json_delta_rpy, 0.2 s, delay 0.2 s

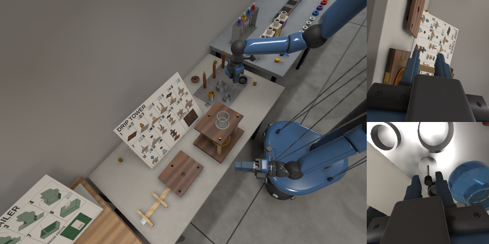R 526 -214 75, 0 0 -100, 50 -87 0, 28. L 497 315 100, 99 0 -13, 13 0 99, 30. Base. Camera 587 598 988, 18 -47 -86, -98 -15 -12

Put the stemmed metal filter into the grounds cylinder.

{"right": {"grip": 0.00}}
